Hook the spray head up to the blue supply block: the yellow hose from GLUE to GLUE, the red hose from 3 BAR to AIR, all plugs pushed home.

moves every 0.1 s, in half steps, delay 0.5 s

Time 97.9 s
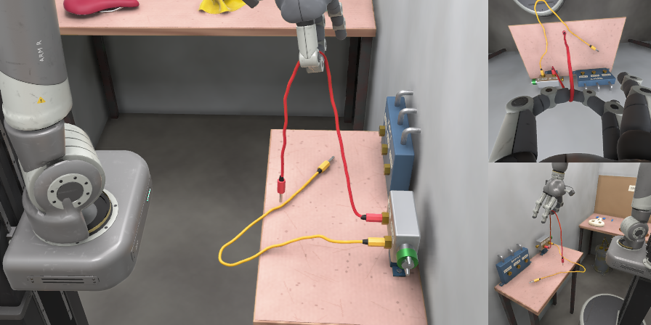C540 R530644492521598501522494597000t500490659i530594676m500506662r470594676e427566449

R520480526501502492500
R516480525499500492500m500472476
R511480522
R503478517
R500476512
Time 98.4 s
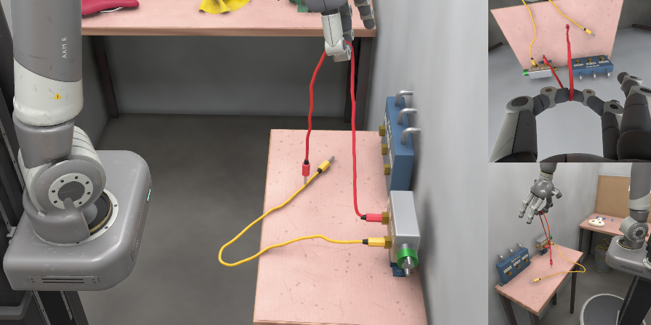C540 R541645499528596499526494596000t500489660i530594676m500506663r470594676e436568454

hold
hold
hold
hold
hold
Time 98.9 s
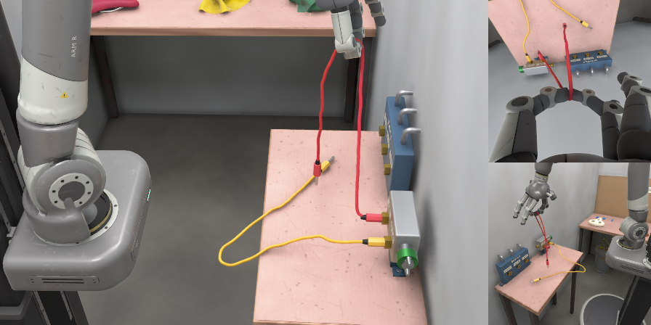C540 R545645502530595498527493596000t500489660i530594676m500505663r470594676e438568455

hold
hold
hold
hold
hold
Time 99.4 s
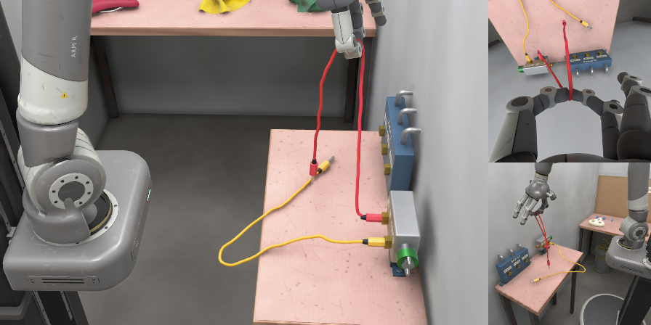C540 R545645502530595498527493596000t500489660i530594676m500505663r470594676e438568455

hold
hold
hold
hold
R496478510
